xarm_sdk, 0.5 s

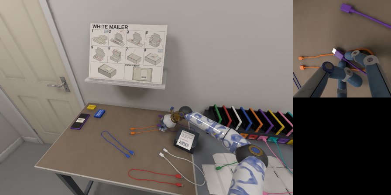R 656 172 19, 27 51 -82, -38 -72 -58, 23, tips 0 29 102, 13 7 146, -13 8 147. Base. Camera 26 166 724, 79 13 -60, 17 -99 0
arm.set_servo_cartesian([655.6, 172.2, 18.6, -144.8, 0.1, -27.9])
arm.set_gripper_position(140)
arm.move_thumb(0.0, 28.7, 102.5)
arm.move_index(13.1, 7.5, 146.1)
arm.move_middle(-13.4, 7.8, 146.7)
base.move(0.0, 0.0, 0.0)

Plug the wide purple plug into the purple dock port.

arm.set_servo_cartesian([655.6, 171.8, 17.3, -144.7, 0.1, -27.9])
arm.set_gripper_position(4)
arm.move_thumb(0.0, 28.7, 102.9)
arm.move_index(2.0, 1.7, 140.3)
arm.move_middle(-3.3, 2.0, 141.3)
base.move(0.1, 0.0, 0.0)
